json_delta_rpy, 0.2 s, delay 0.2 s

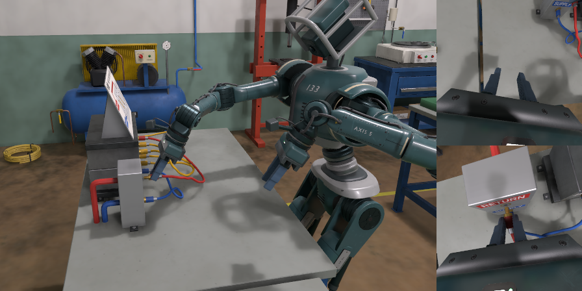R 626 71 992, 51 0 -86, -1 -100 -1, 16. L 362 336 1070, 50 -13 -86, -24 -97 0, 36. Base. Camera 703 1190 1517, -22 -91 -36, -97 24 1

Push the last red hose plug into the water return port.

{"right": {"position": {"x": 6.4, "y": 0.1, "z": 0.1}, "grip": 0.07}}
